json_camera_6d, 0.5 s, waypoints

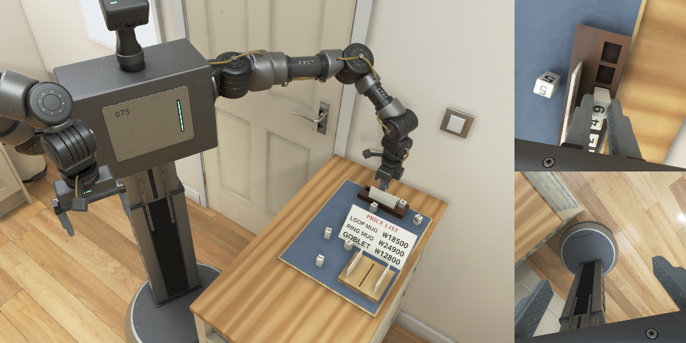R -342 103 915, 1 73 68, -88 33 -34, 110. L 446 60 1492, 0 73 68, 62 -54 57, 17. Base. Camera 1129, 0 -73 -68
{"right": {"position": [-0.342, 0.103, 0.915], "rotation": [0.474, 0.597, -0.648, -0.881, 0.326, -0.344], "gripper": 0.110}, "left": {"position": [0.446, 0.060, 1.492], "rotation": [-0.784, -0.422, 0.455, 0.621, -0.536, 0.572], "gripper": 0.017}, "base": [0.000, 0.000, 0.000]}

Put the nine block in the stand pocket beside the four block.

{"right": {"position": [-0.342, 0.103, 0.915], "rotation": [0.473, 0.597, -0.648, -0.881, 0.326, -0.344], "gripper": 0.110}, "left": {"position": [0.445, 0.070, 1.501], "rotation": [-0.784, -0.422, 0.456, 0.621, -0.536, 0.572], "gripper": 0.000}, "base": [0.000, 0.000, 0.000]}
